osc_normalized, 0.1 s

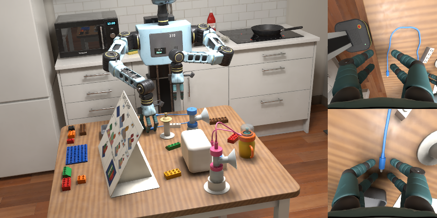R 585 -198 15, 0 0 -100, 94 33 0, 30, tips 18 -22 131, 19 25 131, -19 19 131, -19 -18 131. L 421 -5 104, 0 0 -100, 98 -19 0, 36, tips 19 26 131, 19 -26 131, -19 -27 131, -19 27 131. Base. Camera 2352 -390 880, -91 14 -40, 18 98 -6

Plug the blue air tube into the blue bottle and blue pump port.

[0.000, 0.000, 0.000, 0.000, 0.000, 0.000, 0.45, 0.000, 0.000, 0.000, 0.000, 0.000, 0.000, 0.000, 0.000, 0.000, 0.000, 0.000, 0.000, 0.000, 0.000, 0.000, 0.000, 0.000, 0.000, 0.34, 0.000, 0.000, 0.000, 0.000, 0.000, 0.000, 0.000, 0.000, 0.000, 0.000, 0.000, 0.000, 0.000, 0.000, 0.000]
